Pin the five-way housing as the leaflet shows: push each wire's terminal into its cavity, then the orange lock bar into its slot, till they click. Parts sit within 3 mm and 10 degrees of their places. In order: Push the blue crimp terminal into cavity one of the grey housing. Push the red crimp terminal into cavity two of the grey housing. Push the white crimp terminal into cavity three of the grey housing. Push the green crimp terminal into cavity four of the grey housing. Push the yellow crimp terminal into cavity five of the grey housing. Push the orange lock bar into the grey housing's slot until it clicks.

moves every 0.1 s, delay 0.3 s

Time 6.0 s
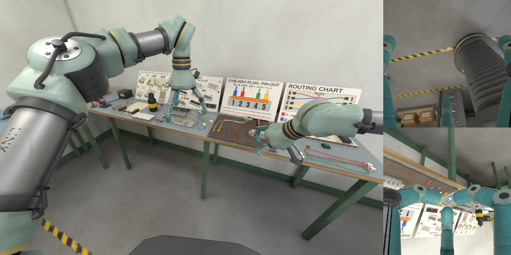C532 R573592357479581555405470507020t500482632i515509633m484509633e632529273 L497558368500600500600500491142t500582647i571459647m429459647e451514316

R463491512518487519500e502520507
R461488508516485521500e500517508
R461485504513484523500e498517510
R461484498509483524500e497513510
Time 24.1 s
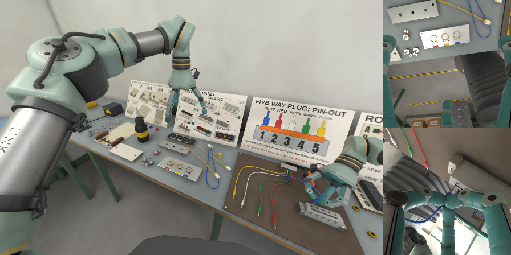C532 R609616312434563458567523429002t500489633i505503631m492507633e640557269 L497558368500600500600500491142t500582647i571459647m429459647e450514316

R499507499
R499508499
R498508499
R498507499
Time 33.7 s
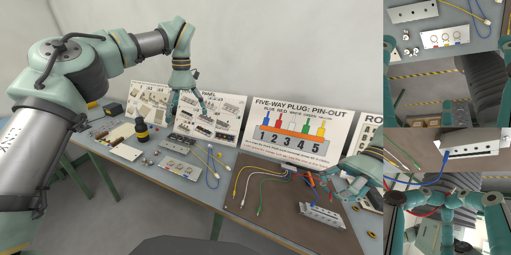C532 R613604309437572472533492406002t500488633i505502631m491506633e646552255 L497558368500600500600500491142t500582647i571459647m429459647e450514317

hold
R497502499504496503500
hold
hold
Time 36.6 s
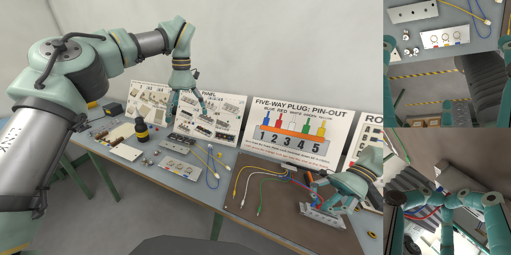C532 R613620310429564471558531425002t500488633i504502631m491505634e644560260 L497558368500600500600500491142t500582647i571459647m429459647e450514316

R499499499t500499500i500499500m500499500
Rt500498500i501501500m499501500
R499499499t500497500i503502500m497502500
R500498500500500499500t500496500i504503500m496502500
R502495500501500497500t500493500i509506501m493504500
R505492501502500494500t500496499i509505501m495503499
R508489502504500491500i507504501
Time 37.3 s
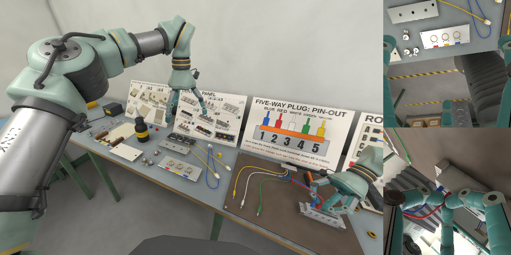C532 R613620310428564471558532425006t500486633i506503631m489507634e644560260 L497558368500600500600500491142t500582647i571459647m429459647e450514316

R507486502502503489500m499500499
R505482501497508489500i502501501
R500475500491516488500
R495467500485524486500
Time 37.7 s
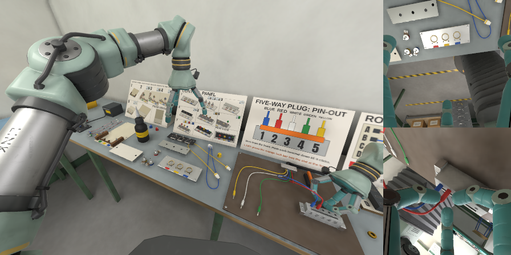C532 R615618311433569473560530426020t500481632i515508632m484510633e645559259 L497558368500600500600500491142t500582647i571459647m429459647e450514316

R485461501481530483500
R471458502478534482500e500482494
R456464503477535481500e497482504
R444474505477536481500e494483513
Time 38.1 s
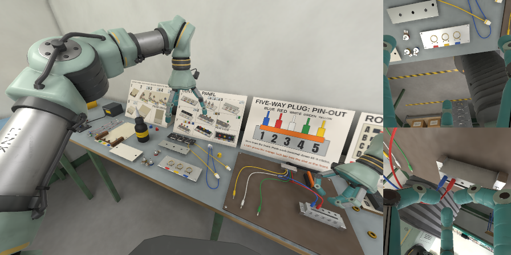C532 R616611311438575477549514414021t500481632i516509632m484509633e646555256 L497558368500600500600500491142t500582647i571459647m429459647e450514316

R437486506477536481500
R434494506478536481500
R433499506477536481500
R433500506477537481500
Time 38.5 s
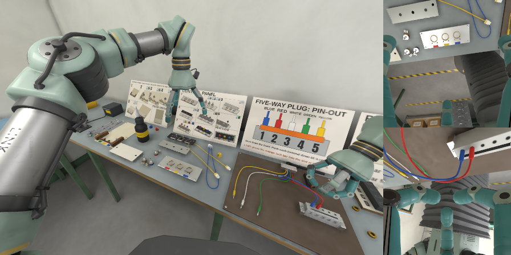C532 R603601313447582480513484402021t500481632i516509632m484509633e646550255 L497558368500600500600500491142t500582647i571459647m429459647e450514317

R433501507477537481500
R433502507478537481500
R435508507478536481500e464490554
R439517508478537481500e460494554
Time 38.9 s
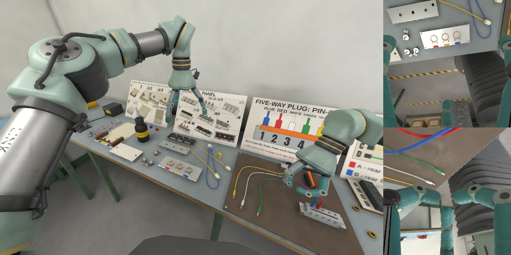C532 R582601315457587477469462413021t500481632i516509633m484509633e641546265 L497558368500600500600500491142t500582647i571459647m429459647e451514316

R448530509478537481500
R462544510478537481500
R477550509478536482500
R489550507478536482500
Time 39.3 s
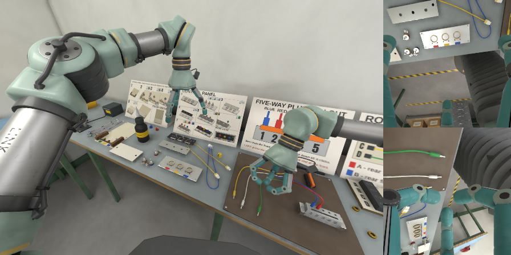C532 R562604318465589471431455443021t500481632i516509633m484509633e631543281 L497558368500600500600500491142t500582647i571459647m429459647e451514316

R497543505480533483500
R500534503483528485500
R501525502488520489500
R500518501
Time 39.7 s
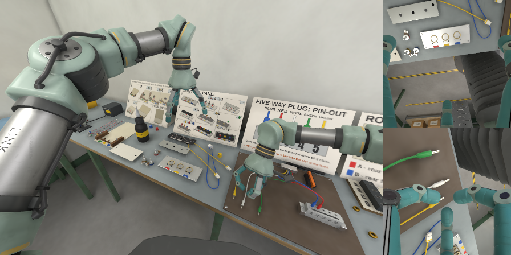C532 R555619321470587461408462487021t500481632i516509633m484509633e621548294 L497558368500600500600500491142t500582647i571459647m429459647e451514316

R500513499
R498509498
R496506494
R493502491500500500500
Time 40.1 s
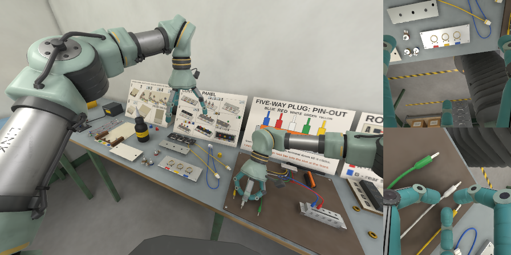C532 R556628322471585456404473511021t500481632i516509633m484509633e617553298 L497558368500600500600500491142t500582647i571459647m429459647e451514316

R493500489
R494501490
R495501493t500501501m500500501
R497501495
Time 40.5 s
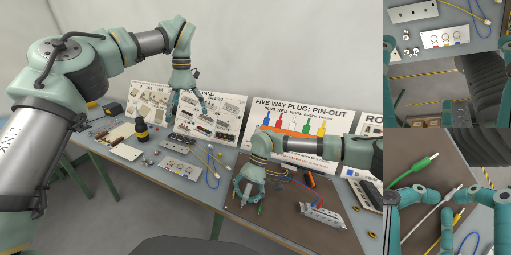C532 R554630320471585456404474512021t500481632i516509633m484509632e617555298 L497558368500600500600500491142t500582647i571459647m429459647e451514316

hold
hold
Rt500499501m499501501
R499501498
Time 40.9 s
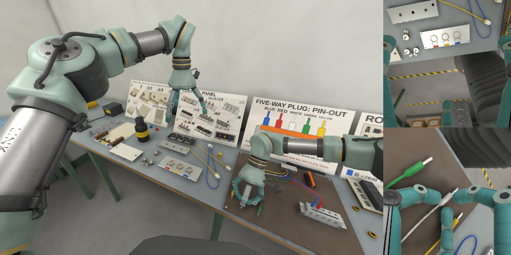C532 R553630319471585456404474512019t500483632i516509633m485509632e617555298 L497558368500600500600500491142t500582647i571459647m429459647e451514316

Rt500504500i496498500m503498500
Rt500505500m504497500
Ri496498500
Rt500504500i496497500m504497500
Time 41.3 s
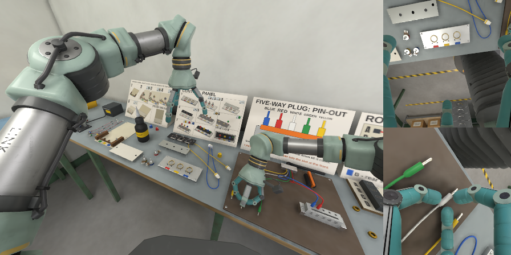C532 R553630319471585456404474512019t500483632i516509633m485509632e617555298 L497558368500600500600500491142t500582647i571459647m429459647e451514316

Rt500504500i496497500m504497500
R499496499t500504500i496497500
R500493499t500499500i495498500m499500500
R500489500i495498500
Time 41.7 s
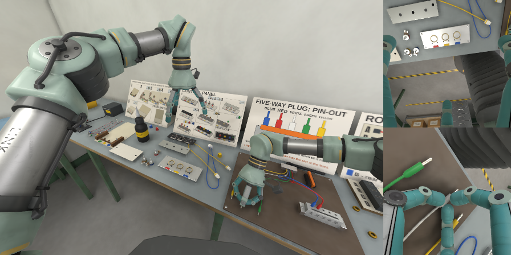C532 R553631318471585456404474512007t500489633i510506633m490507633e617555298 L497558368500600500600500491142t500582647i571459647m429459647e451514316

R500485500t500501499i499500499m501498499
R501483501t500504498i498499497m505497497
R501482501t500505497i497498496m506496496
Ri497498498
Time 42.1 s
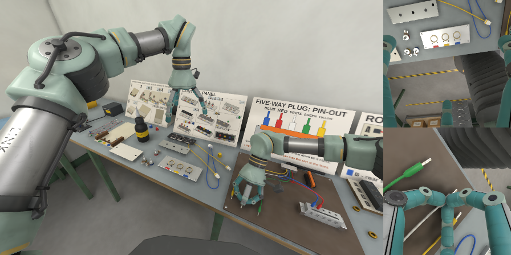C532 R553629318471585456404474512004t500488633i506503633m490507633e617554298 L497558368500600500600500491142t500582647i571459647m429459647e451514316

R500491500i498499499m505495496
hold
hold
R499499499
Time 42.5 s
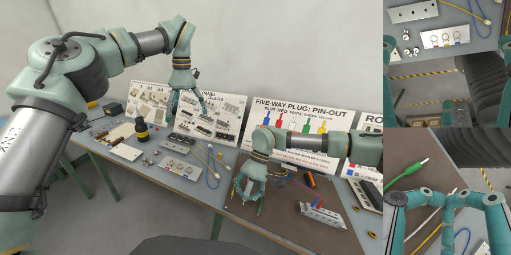C532 R554624319471585456404474512003t500489633i505503631m491507633e618552297 L497558368500600500600500491142t500582647i571459647m429459647e451514316

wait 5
R500492500504495503500i499500500m505494496
R500484500508489507500
R501471501515480512500
R502461501520473516500
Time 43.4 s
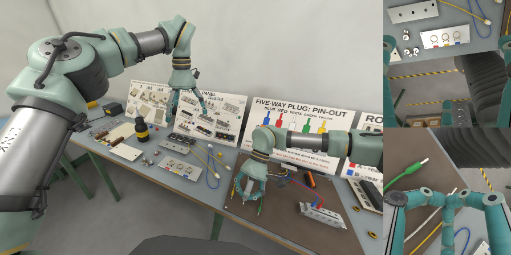C532 R554624319471585456404474512003t500489633i505503631m491507633e618551297 L497558368500600500600500491142t500582647i571459647m429459647e451514316

R507450500523468518500
R515444499524466519500
R530447496524466520500
R543455492525466520500
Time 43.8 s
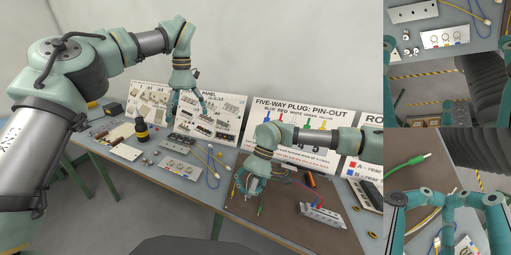C532 R554617320469587462407463491002t500489633i505503631m491507633e621548294 L497558368500600500600500491142t500582647i571459647m429459647e451514316

R555470488525465521500
R562483485525465520500t500505497m505493495e537508445
R566492484525465520500
R567497484525465520500i500501501
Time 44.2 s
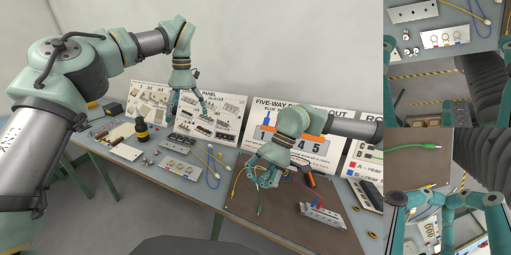C532 R562601320462588473428453449002t500489633i505503631m491507633e630543282 L497558368500600500600500491142t500582647i571459647m429459647e451514316

R567499484525465520500
R566500484525465520500
R565500484524466520500
R564502484524466519500
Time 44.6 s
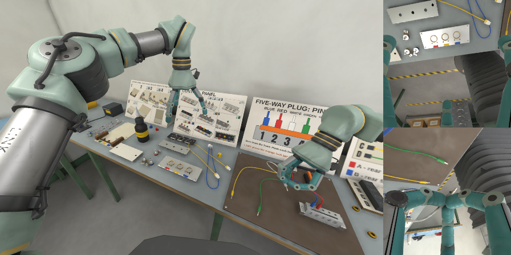C532 R582597316451585481464460415003t500489633i505503631m491507633e642546264 L497558368500600500600500491142t500582647i571459647m429459647e451514316

R560512486524466519500
R553523489525466519500
R538534493525466519500
R521539498525466519500
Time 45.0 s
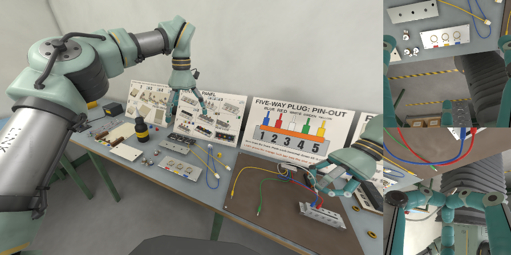C532 R603597311440578482506482402003t500489633i505504631m491507633e647552251 L497558368500600500600500491142t500582647i571459647m429459647e450514316

R506537500522470517500
R498530502519475514500e492510526
R496520501513484510500e494507520
R497510500507491505500
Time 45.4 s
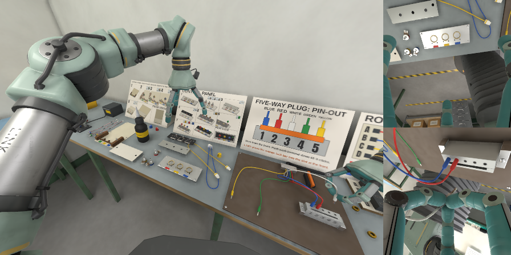C532 R617606309431569478542513410003t500489633i505504631m491507633e647556252 L497558368500600500600500491142t500582647i571459647m429459647e450514317

hold
R499499499501499500500
hold
hold
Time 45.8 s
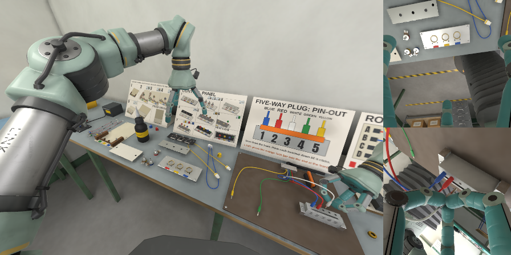C532 R617614309428563473557533425003t500489633i505504631m491507633e645558258 L497558368500600500600500491142t500582647i571459647m429459647e450514316

hold
hold
R498497499
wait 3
R498500497501500500500
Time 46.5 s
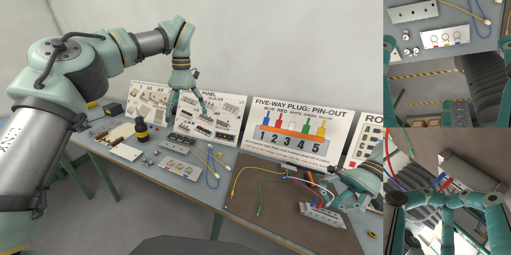C532 R617614309428564473558534426003t500489633i505504631m491507633e645558258 L497558368500600500600500491142t500582647i571459647m429459647e450514316

R498503496502500501500
R498505496
R498506497
R498505498
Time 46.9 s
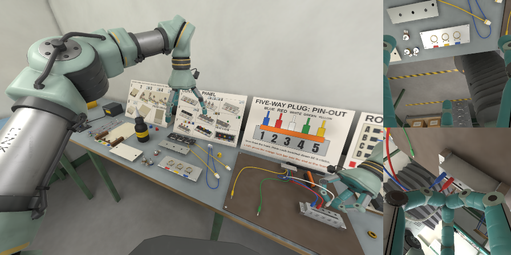C532 R617614309428564473558534426003t500489633i505504631m491507633e645558258 L497558368500600500600500491142t500582647i571459647m429459647e450514316

R498505499
R499505499
R499506499
R499507499
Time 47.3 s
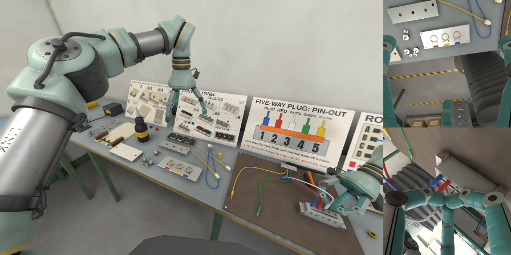C532 R616617308427563474558536426003t500489633i505504631m491507633e645559257 L497558368500600500600500491142t500582647i571459647m429459647e450514316

R499508499
R499508499
R499507499
hold
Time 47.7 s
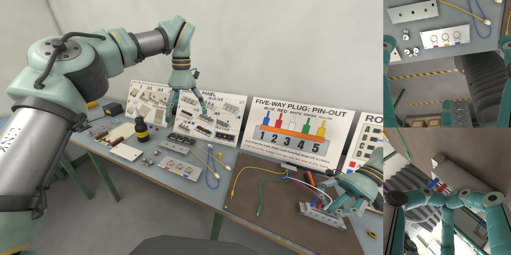C532 R617619308427563474558536426003t500489633i505504632m491507633e645560257 L497558368500600500600500491142t500582647i571459647m429459647e450514316

hold
R499499499
R499495499
hold
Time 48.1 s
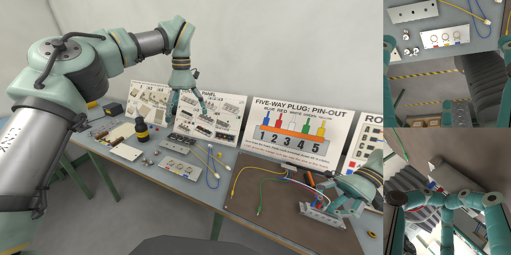C532 R617621309427563474558536426002t500489633i504503630m490506633e645561258 L497558368500600500600500491142t500582647i571459647m429459647e451514317

hold
R499495499
hold
hold
hold
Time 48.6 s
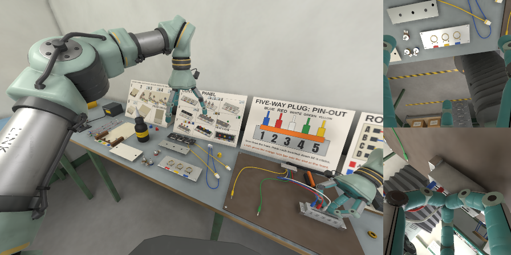C532 R616620308427564474558535427002t500489633i505503631m490506634e645561258 L497558368500600500600500491142t500582647i571459647m429459647e451514316

R499498499t500503498m503497497
Rt500500499m499500500
Rt500498500i501501500m498501500
R500498499t500497500i503501500m497501500
R502496500501500498500t500495500i504502500m496502500
R504494501502500496500t500493500i509505501m495503500
R507491502503500492500t500495500
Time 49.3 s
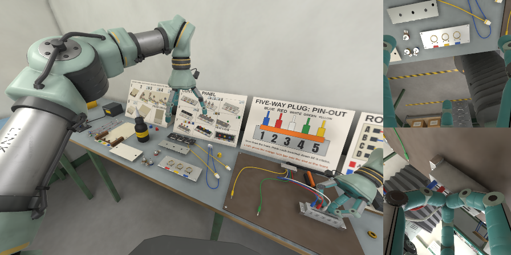C532 R616620308427563474558536426004t500489633i505504632m490507634e645560258 L497558368500600500600500491142t500582647i571459647m429459647e450514316

R508488502503500490500m497501499
R506485501499505489500i503501500m499500499
R503481500494511489500
R499475499488519488500
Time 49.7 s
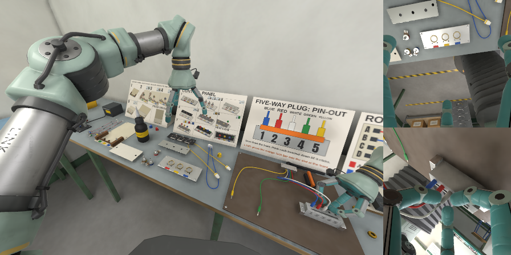C532 R618619309429566475559535427018t500482633i513508632m485509633e645560257 L497558368500600500600500491142t500582647i571459647m429459647e450514316

R494469498483526486500
R485463498480530485500
R475461499479532484500
R463466499478533483500
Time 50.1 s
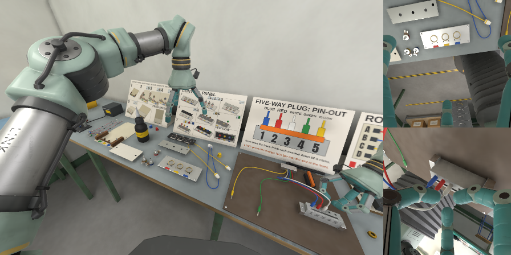C532 R620614310436573478555524420021t500481633i516509632m484510633e646557254 L497558368500600500600500491142t500582647i571459647m429459647e450514316

R454475499478534483500e498487503
R448485498478534483500
R445493499478534484500
R444497498478534484500
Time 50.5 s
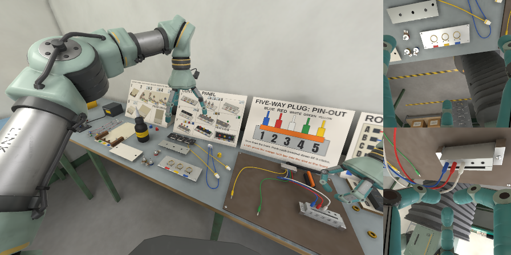C532 R614603310442580482527497404021t500481633i516509632m484510633e647553250 L497558368500600500600500491142t500582647i571459647m429459647e450514316

R444500499478534484500
R444501499478534484500
R444502499478534484500
R445505499478534483500
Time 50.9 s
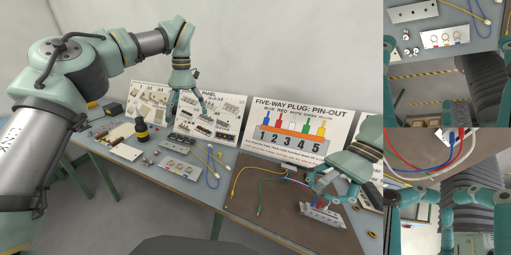C532 R598600310451585481488472405021t500481633i516509632m484509633e646550253 L497558368500600500600500491142t500582647i571459647m429459647e451514316

R447510500479534483500
R452520502479534483500
R460530503479535484500
R472540504478535484500e477510539
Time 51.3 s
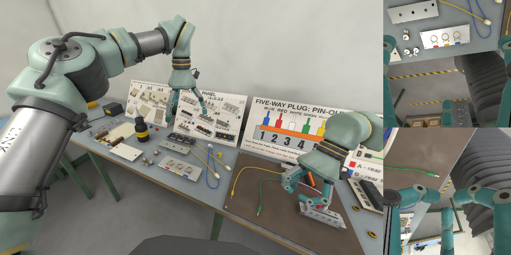C532 R581601310459588477449457425021t500481633i516509632m484509633e642547264 L497558368500600500600500491142t500582647i571459647m429459647e451514316

R483546505478534484500
R492545505478534483500
R498540504479533483500
R500532503482529485500
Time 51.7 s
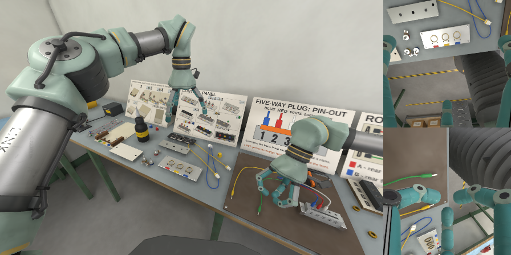C532 R567610310466589469419455461021t500481633i516509632m484509633e635548277 L497558368500600500600500491142t500582647i571459647m429459647e451514316

R501524502486522489500
R500518501491514493500
R500514500
R499511500
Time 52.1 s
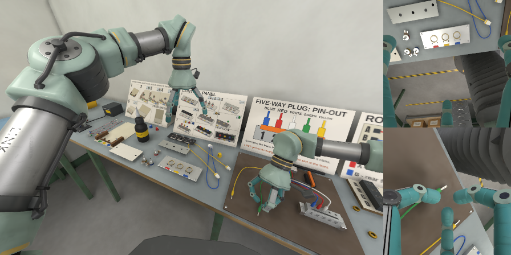C532 R566623312469586460406467503021t500481633i516509632m484509633e630553285 L497558368500600500600500491142t500582647i571459647m429459647e451514316

R499509499
hold
hold
hold
